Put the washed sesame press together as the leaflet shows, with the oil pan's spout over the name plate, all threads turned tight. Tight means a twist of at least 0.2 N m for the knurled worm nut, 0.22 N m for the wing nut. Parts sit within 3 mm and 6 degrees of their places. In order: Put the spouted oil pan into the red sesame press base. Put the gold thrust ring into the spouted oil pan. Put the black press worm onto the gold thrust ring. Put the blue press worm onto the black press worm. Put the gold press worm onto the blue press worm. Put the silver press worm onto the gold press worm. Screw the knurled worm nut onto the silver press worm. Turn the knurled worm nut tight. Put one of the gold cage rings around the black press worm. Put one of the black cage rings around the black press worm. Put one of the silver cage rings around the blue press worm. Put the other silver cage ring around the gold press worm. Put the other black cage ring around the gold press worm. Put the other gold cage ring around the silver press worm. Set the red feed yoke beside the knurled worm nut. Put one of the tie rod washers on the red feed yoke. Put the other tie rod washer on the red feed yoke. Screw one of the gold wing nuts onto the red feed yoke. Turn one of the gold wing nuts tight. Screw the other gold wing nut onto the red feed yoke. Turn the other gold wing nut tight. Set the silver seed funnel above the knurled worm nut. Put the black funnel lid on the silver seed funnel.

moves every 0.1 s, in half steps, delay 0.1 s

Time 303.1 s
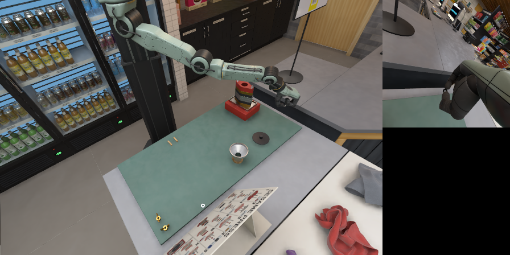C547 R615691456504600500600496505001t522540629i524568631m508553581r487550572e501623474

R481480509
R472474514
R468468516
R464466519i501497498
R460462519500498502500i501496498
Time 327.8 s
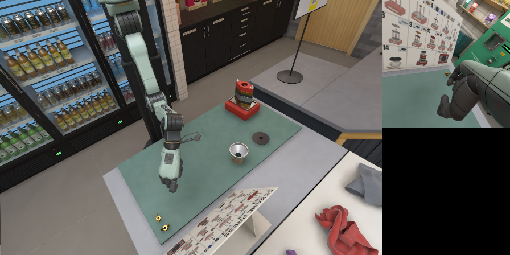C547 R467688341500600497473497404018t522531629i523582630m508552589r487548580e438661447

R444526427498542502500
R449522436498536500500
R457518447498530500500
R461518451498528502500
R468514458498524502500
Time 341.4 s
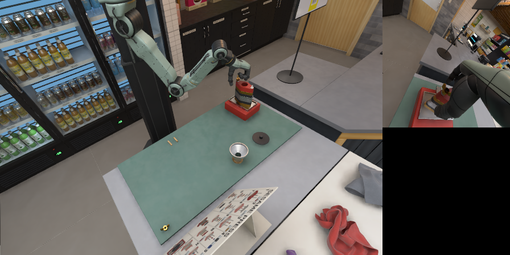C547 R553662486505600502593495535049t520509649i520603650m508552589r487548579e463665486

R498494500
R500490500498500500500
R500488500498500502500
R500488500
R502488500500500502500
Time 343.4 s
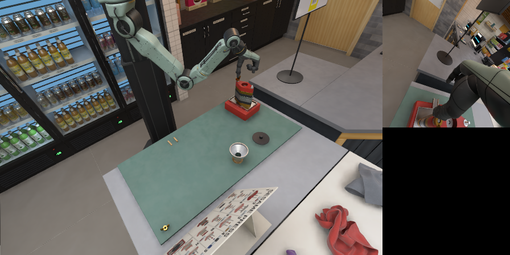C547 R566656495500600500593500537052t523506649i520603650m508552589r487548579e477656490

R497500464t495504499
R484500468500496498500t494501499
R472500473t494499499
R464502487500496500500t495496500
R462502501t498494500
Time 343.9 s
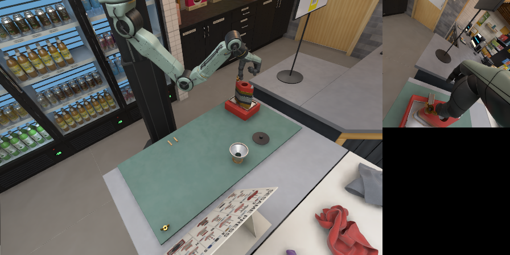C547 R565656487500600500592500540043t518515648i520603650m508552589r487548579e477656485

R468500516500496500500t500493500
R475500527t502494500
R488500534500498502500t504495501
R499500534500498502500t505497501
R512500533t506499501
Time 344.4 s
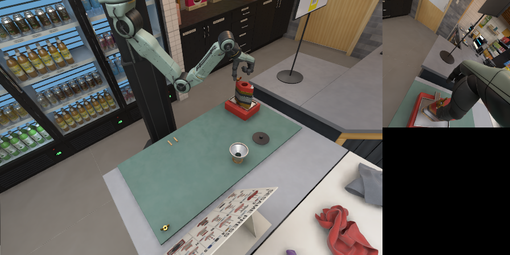C547 R558656492500600500590500543051t515507648i520603650m508552589r487548579e473659487

R524500525500498500500t505502500
R532500514500496500500t505504500
R534500501t503506500
R531500488502498498500t501507500
R525500476502498498500t499507500
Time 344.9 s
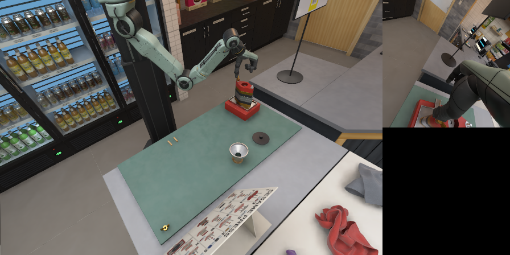C547 R564657497499600500589501545054t523504648i520603650m508552589r487548579e477657490

R512500468500498500500t497506500
R499500466500496500500t495505500
R488500467t494502500
R476502473500496498500t493500500
R466502484t494496500
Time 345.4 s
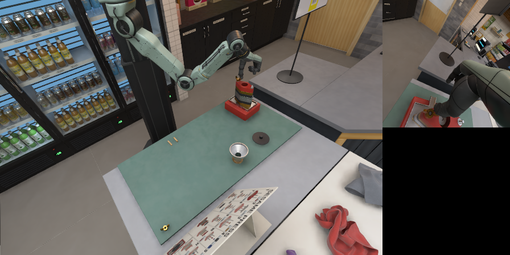C547 R566656490500600500588500547044t523515649i520603650m508552589r487548579e478655485

R465502495500498500500t496494500
R478502499500498502500t499493500
R492500501t502494500
Rt503495500
Rt504495500
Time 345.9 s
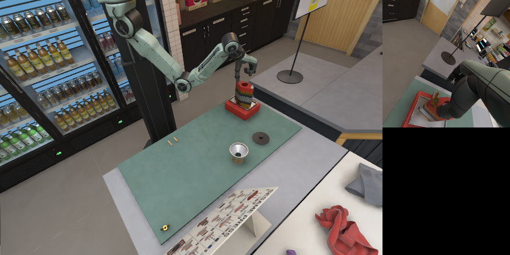C547 R560657488500600500587500549047t515511648i520603650m508552589r487548579e475657484

hold
Rt504497500
R491498509
R481500521500498500500t503499500
R480500529
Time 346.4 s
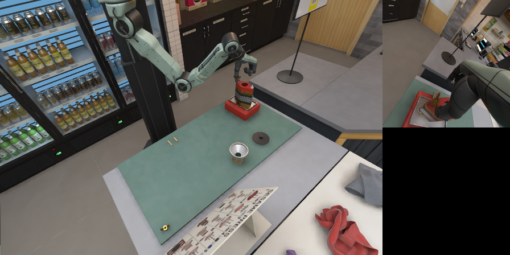C547 R560657488500600500587500549051t518507648i520603650m508552589r487548579e475658485

R491500536500498500500t503500500
R505498536500498500500t503502501
R518500530500498500500t503503501
R529500520500496500500t502505501
R534500510t501506500
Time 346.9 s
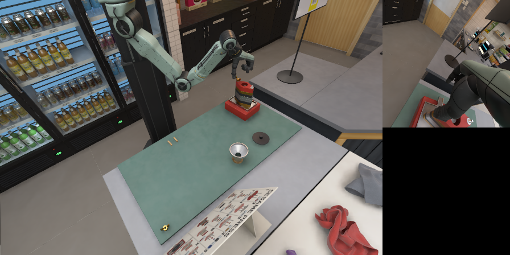C547 R559657497500600500586500551054t520505649i520603650m508552589r487548579e474659489

R532500496500498500500t500506500
R528500482t499506500
R519500473500498498500t498505500
R510500466500496498500t497504500
R495500464t495502500
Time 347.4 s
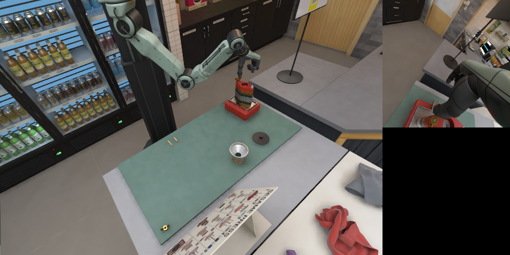C547 R566657495500600500585500553048t524511649i520603650m508552589r487548579e479655487

R482500468500496500500
R471502478t495497499
R464502489500496500500t496495499
R464502503t498492499
R468500516500498500500t501492500
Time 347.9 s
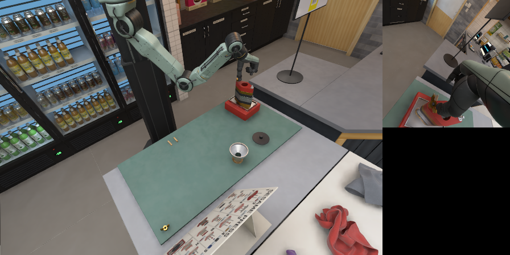C547 R562657489500600500583500556043t518515648i520603650m508552589r487548579e476656484

R475500527500496500500t503493500
R487500536t505495500
R503500536500498502500
R516500532500498502500t506501501
R525500523500498500500t504503501
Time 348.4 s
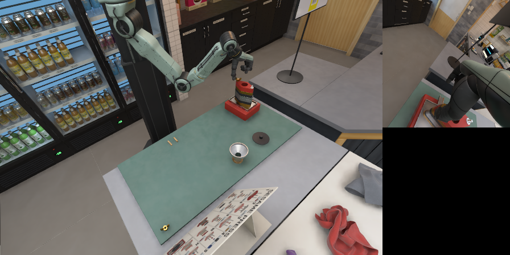C547 R557657496500600500582500558054t519505648i520603650m508552589r487548579e474659487

R532502512500498500500t503505501
R532502498t501506501
R530500486502498498500t500507501
R523500475502496498500t498507500
R512502466t496505500
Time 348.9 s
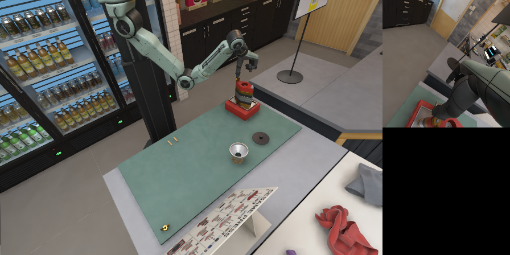C547 R565657498500600500580500560052t525507649i520603650m508552589r487548579e479655488

R497502464500498500500t495503500
R484502468500496500500t494501500
R473504475t494496499
R466504484500496500500t495493499
R462504499t498490500
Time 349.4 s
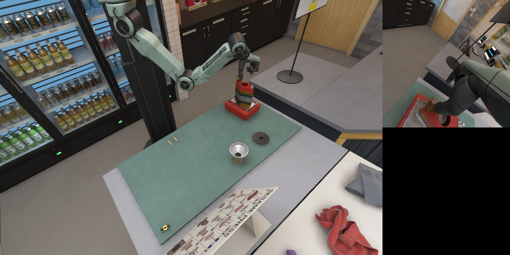C547 R564658490500600500579500562041t520518649i520603650m508552589r487548579e478655484

R463504513500496500500t501491500
R473502526t503493500
R484500534500498500500
R499502536500498502500t504499500
R512502533500498502500t504502500
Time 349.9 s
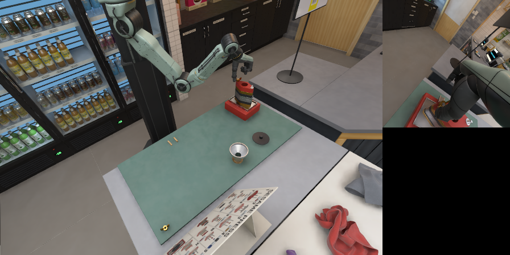C547 R556658494501600500577499564054t517505648i520603650m508552589r487548579e474659486

R521502523500498500500t503504500
R522500513t502505501
R521500503t501506501
R520498499t500507501
R518500496t500507500
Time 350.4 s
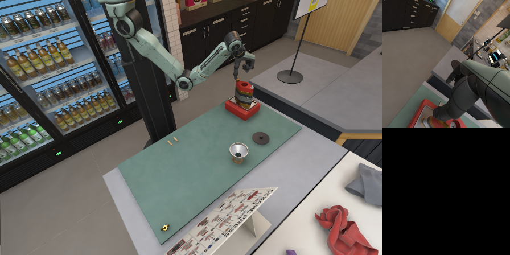C547 R560659499500600500576500565054t522505649i520603650m508552589r487548579e477657488

R517500492t499507500
R513500492t497506500
Rt496504500
Rt495503500
Rt495501500
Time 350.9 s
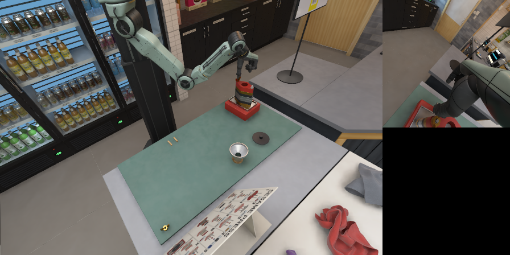C547 R564659498500600500576500565047t524512649i520603650m508552589r487548579e479655488

hold
Rt496498500
R501500496
R505500491t496496499
R506500487t496496499
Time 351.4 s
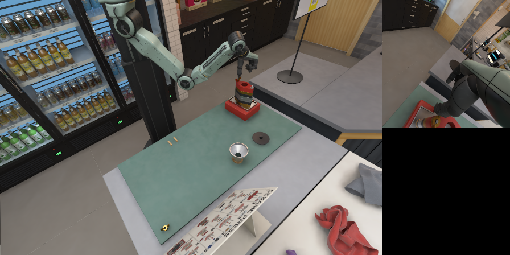C547 R564658498500600500576500565046t522513649i520603650m508552589r487548579e479655488

R506500481t496495499
R503500477
R501500476t495494500
R499500476t494493500
Rt493491500
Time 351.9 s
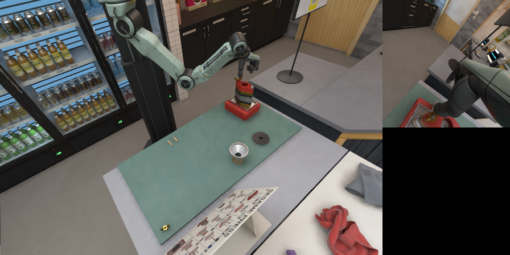C547 R565658495500600500576500565045t525514649i520603650m508552589r487548579e479654486

Rt492489499
R498502488t491487499
Rt490486499
Rt490485499
Rt489484499
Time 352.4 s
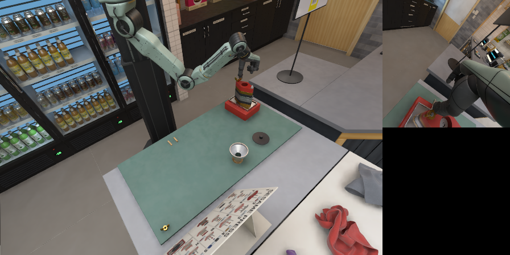C547 R565658494500600500577500564044t527515649i520603650m508552589r487548579e479654485

R497502494t489483498
R499502508t488482498
R502502516t489482498
R499502508t492484498
R497500494t495488498
